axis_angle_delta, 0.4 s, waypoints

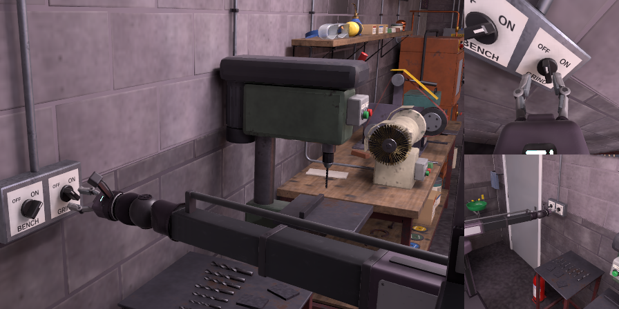R 198 1046 1213, 0 100 -1, 80 0 60, 35. Camera -740 179 1641, 87 43 -25, 44 -90 1

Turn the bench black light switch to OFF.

position: -4.5 -1.3 -0.1; rotation: 0.01 1.00 -0.01 34.0
